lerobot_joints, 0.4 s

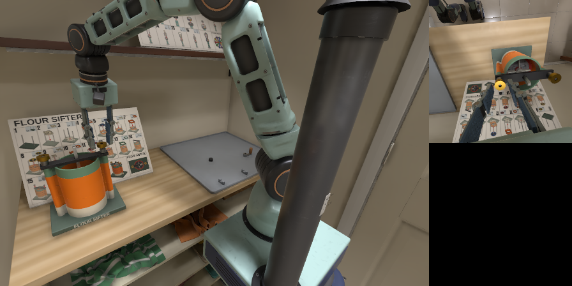R joints -53 20 -25 91 5 60 19, 491 279 241, 20 3 -98, -16 99 0, 39. Torso joints 346. Base. Camera -167 374 499, 70 -59 -40, -63 -78 6
{"j1.pos": -53.3, "j2.pos": 20.0, "j3.pos": -25.2, "j4.pos": 91.1, "j5.pos": 4.9, "j6.pos": 60.0, "j7.pos": 18.8, "grip.pos": 28, "t1.pos": 345.5, "forward.pos": 0.0, "left.pos": 0.0, "turn_left.pos": 0.0}

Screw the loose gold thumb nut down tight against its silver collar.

{"j1.pos": -48.4, "j2.pos": 25.9, "j3.pos": -23.6, "j4.pos": 82.0, "j5.pos": 9.7, "j6.pos": 71.8, "j7.pos": 15.0, "grip.pos": 28, "t1.pos": 345.5, "forward.pos": -0.1, "left.pos": -0.1, "turn_left.pos": 0.0}
